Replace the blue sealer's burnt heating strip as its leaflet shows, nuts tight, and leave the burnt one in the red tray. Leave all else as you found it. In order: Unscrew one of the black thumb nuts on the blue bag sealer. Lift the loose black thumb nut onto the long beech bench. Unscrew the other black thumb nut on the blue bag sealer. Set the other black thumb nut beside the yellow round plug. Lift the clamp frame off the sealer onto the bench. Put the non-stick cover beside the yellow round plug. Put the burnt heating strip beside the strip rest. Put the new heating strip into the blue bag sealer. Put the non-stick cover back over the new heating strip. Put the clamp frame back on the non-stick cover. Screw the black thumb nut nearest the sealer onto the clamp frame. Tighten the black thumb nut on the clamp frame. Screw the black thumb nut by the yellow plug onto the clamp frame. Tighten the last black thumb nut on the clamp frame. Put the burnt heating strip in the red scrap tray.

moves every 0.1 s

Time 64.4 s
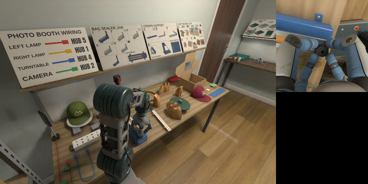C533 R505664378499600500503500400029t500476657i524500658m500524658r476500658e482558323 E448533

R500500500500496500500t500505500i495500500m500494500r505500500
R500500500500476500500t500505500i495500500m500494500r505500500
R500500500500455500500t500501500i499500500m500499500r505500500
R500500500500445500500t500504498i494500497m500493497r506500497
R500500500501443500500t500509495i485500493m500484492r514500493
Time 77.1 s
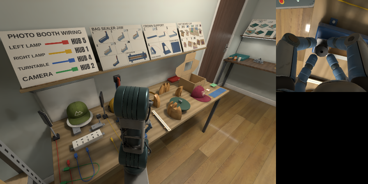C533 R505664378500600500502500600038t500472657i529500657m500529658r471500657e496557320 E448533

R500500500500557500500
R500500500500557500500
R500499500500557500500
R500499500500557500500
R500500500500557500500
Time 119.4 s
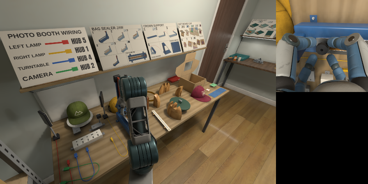C533 R473662424493599510481509402039t500471658i529500657m500529658r471500658e495567355 E448533

R500505501
hold
hold
hold
Rt500505500i496500500m500495500r505500500
hold
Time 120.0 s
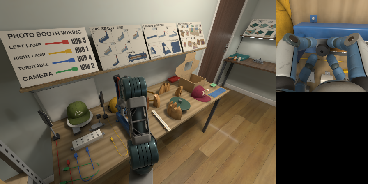C533 R473663424493599511481509402035t500473658i528500657m500527658r473500658e495567355 E448533

Rt500505500i496500500m500495500r505500500
Rt500506500i496500500m500495500r505500500
Rt500505500i496500500m500495500r505500500
Rt500506500i496500500m500495500r505500500
Rt500500499i495500500m500500499r500500499
Rt500506497i493500497m500491496r509500496
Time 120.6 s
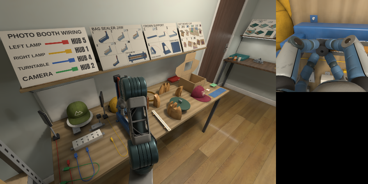C533 R473663424493599511481509402025t500478659i523500658m500522658r477500658e495567355 E448533

Rt500512494i485500492m500483491r517500491
Rt500517492i479500488m500476488r524500488
Rm500477488
R500498500t500515492
R500496500
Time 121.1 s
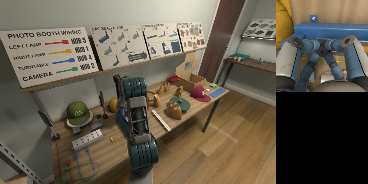C533 R473663424493599511481509402022t500480657i521500657m500521657r479500657e496567355 E448533

hold
hold
hold
R500492501
R499486499500502500500
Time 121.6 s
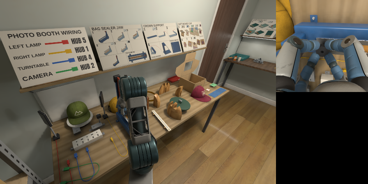C533 R473662424493599510481509402022t500480657i521500657m500521657r479500657e496567354 E448533

R496488489500505500500
R492495475499508500500
R489503463498509500500
R487509455498509499500
R485514450497509499500
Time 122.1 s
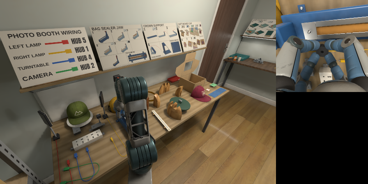C533 R469660410495599511468509405022t500480657i521500657m500521657r479500657e494562343 E448533

R483516448497509499500
R484516448497509500500
R484516448498510499500
R484517448498510499500
R484518448497509499500
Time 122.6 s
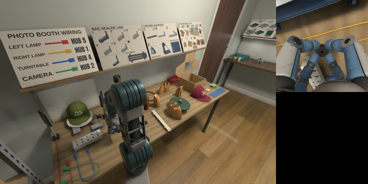C533 R461669382498600508452506412021t500480657i521500657m500521657r479500657e492558330 E448533

R486518452497508499500
R488517457498508500500e497499493
R489518465499509500500e501500503
R493519473499509500500t500514493m499477487e500502510
R496519483499507500500e495504512
